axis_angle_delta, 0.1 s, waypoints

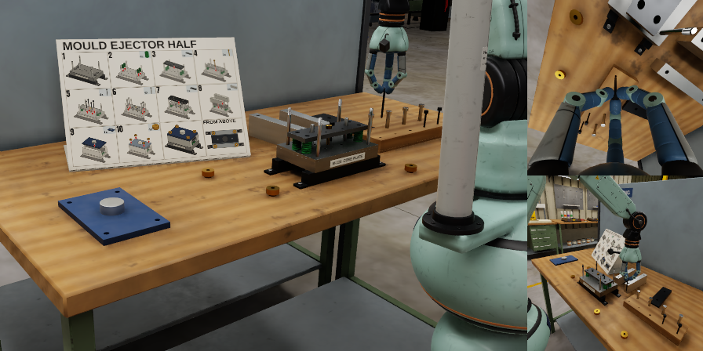R 420 -195 1066, -1 -1 -100, 100 5 -1, 6, tips 0 -11 145, 9 6 145, -10 6 145. Base. Camera -540 973 1380, 72 -60 -35, -63 -78 4

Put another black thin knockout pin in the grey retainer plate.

position: -0.1 2.4 0.4; rotation: 0.02 0.12 0.99 4.8; gripper: 0.0; thumb: 0.0 1.4 -0.8; index: -1.8 -1.0 -1.2; middle: 1.8 -1.0 -1.2
base: 0.0 0.0 0.0
